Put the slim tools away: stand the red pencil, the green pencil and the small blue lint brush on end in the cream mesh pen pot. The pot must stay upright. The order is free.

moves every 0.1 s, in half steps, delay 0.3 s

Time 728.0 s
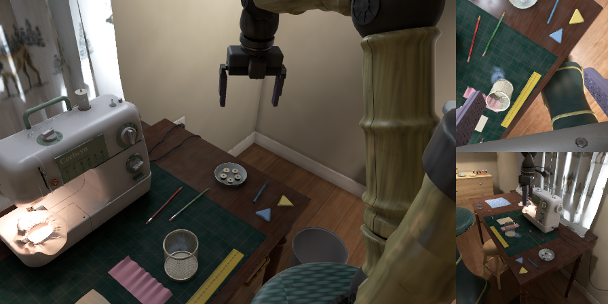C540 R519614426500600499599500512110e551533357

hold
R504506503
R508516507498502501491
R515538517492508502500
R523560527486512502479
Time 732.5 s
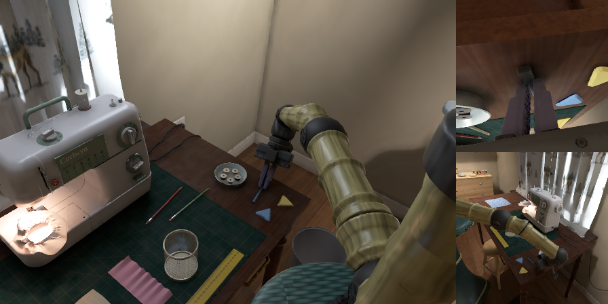C540 R541705450471579445588500452007e562624411

R510498502
R512498503
hold
R499500498
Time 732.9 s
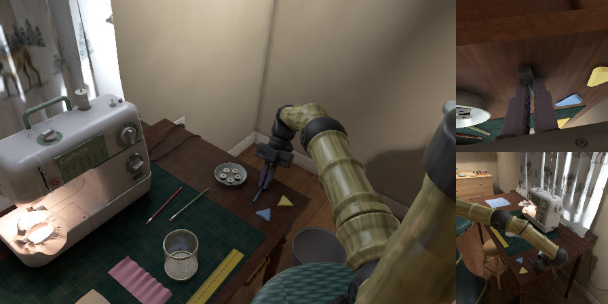C540 R542705450471579446588500452007e563624411

hold
hold
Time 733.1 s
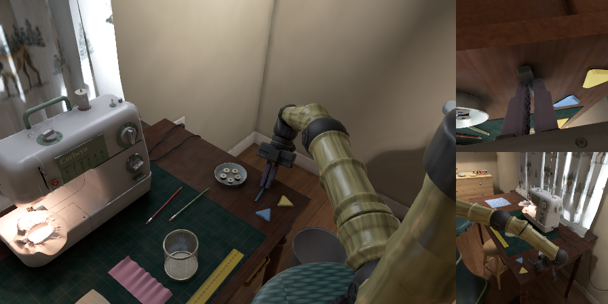C540 R543705450471579446588500452007e563624411

R500486500502500499507
R498472496504500498500
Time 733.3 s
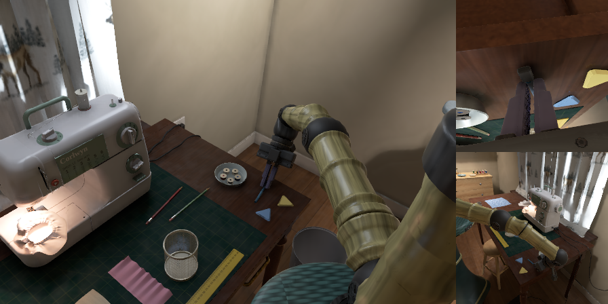C540 R543705450471579446588500452007e563624411

R493458490506502495500
R488452479509504491500
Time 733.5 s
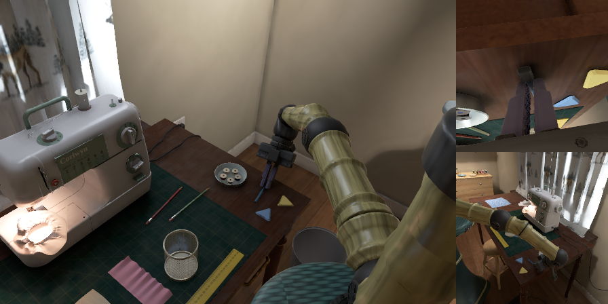C540 R543704450471579446588500452007e563622411

R482446471514506487500
R475448461517508485500
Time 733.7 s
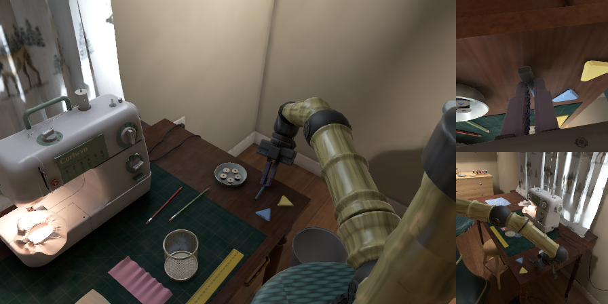C540 R543701450471580447588500452007e563619411

R467448453518510483500
R463450444519510480500
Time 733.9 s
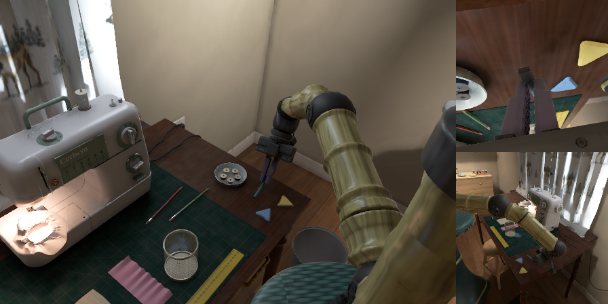C540 R541696447474583451587498450007e562607411

R460450437523512478500
R458450434525512477500
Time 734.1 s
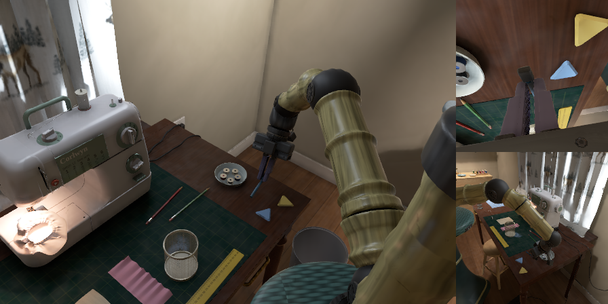C540 R537689442478589459584496446007e557586405

R460454437527512477500
R459460440525514477500
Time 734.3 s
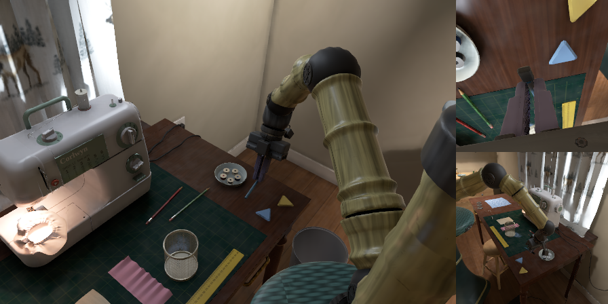C540 R532684435484593468581494442007e550573398

R458460438524514476500
R457462436524512476500
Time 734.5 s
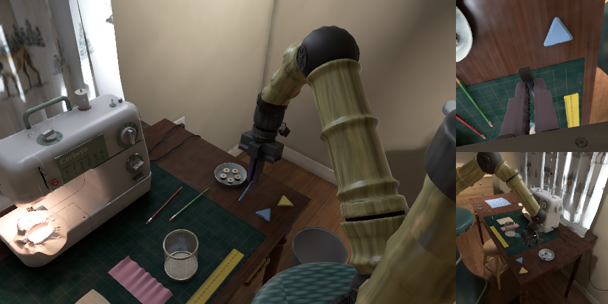C540 R528679429491597478578493438007e543562390

R454464435527512477500
R452464434527514477500e426464398
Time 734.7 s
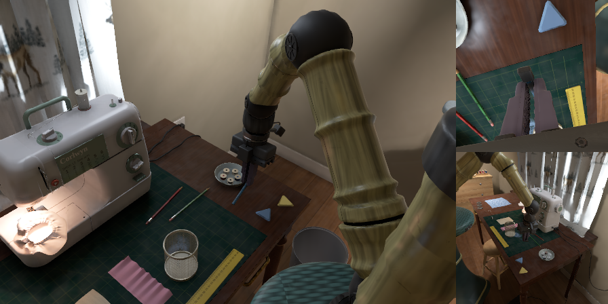C540 R523674422499599487574492433007e535555380

R447466434524512476500e435472404
R446470432524512476500e443480407
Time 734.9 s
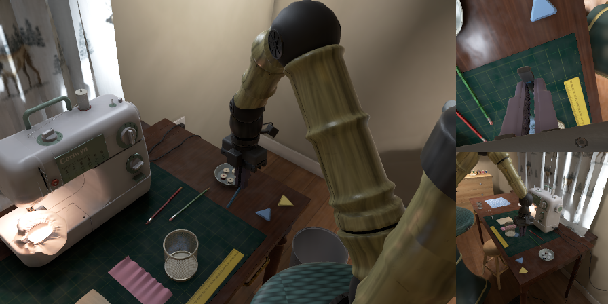C540 R519670415508600497570492429007e526550369

R444470431526514475500e446490408
R440472429525514477500e442500404
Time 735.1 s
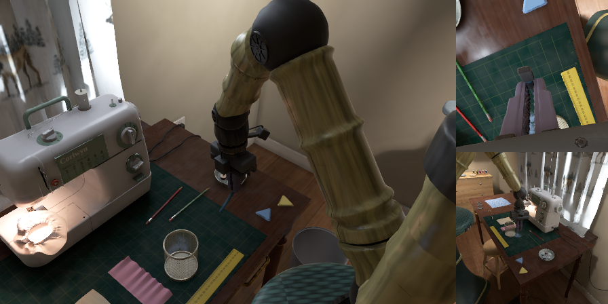C540 R513667408517598505566493425007e519546359

R439474427525514477500e438508401
R444478427521512479500
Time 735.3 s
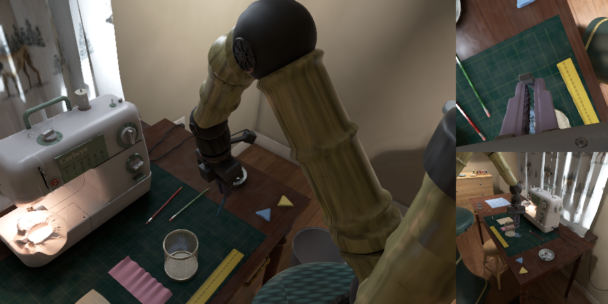C540 R507663401526596514561494421007e514545349

R449482433518510483500
R462490452513506490500
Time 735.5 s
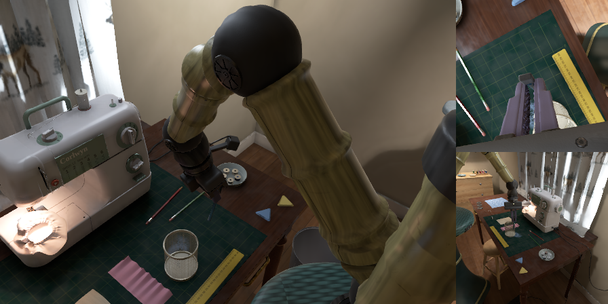C540 R500661393535591521557497418007e507546338

R475496470508504494500
R489498485503502496500
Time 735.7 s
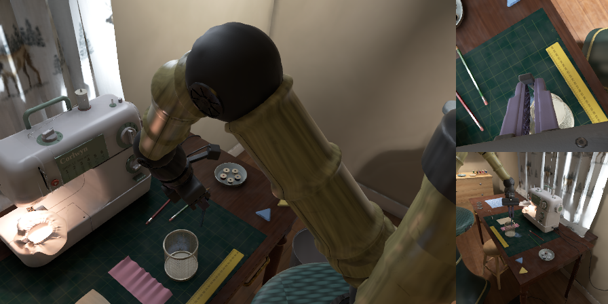C540 R495658386542587526554499416007e502547330

hold
hold
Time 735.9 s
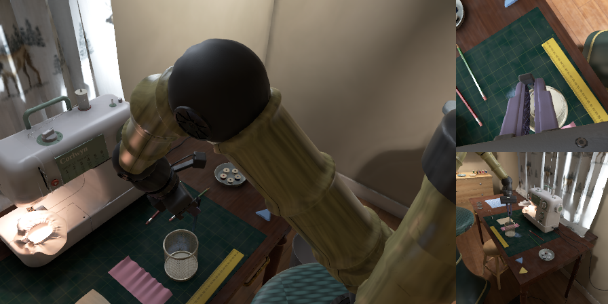C540 R492658382544585528553500415007e500549326

hold
hold
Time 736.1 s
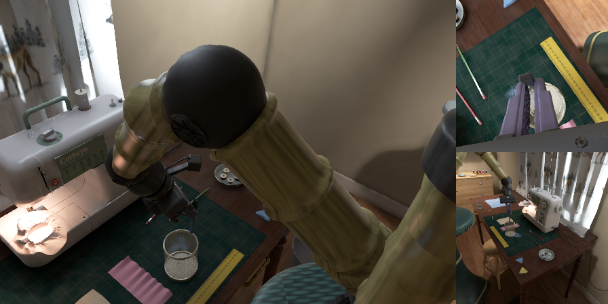C540 R491658382545585528553500415007e499549325

hold
R497500499
R495500498
R495500498
hold
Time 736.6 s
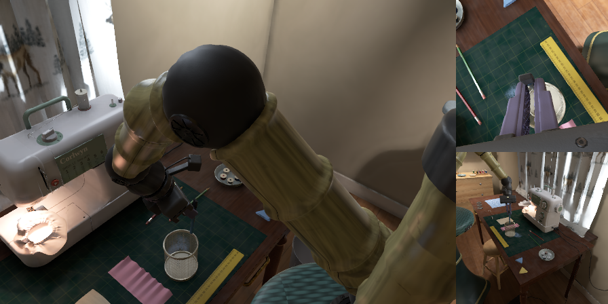C540 R491658382545585528553500415007e499549325

hold
R499498498497500504500
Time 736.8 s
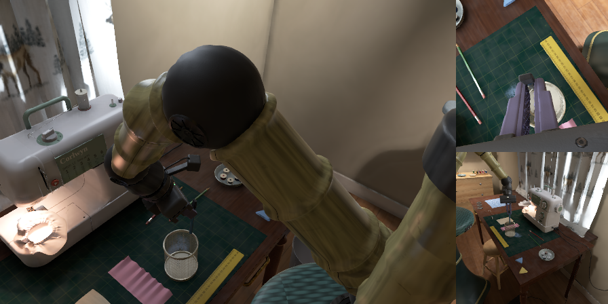C540 R490658381545585528553500415007e499549325

R496496495494500507500
R493498494491500513500
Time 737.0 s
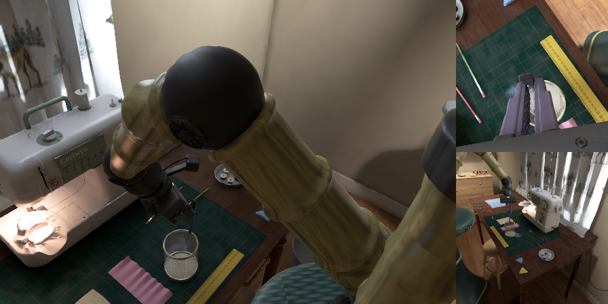C540 R490658381545585528553500415007e499549325

R492504493489500518500
R493530494490500516500
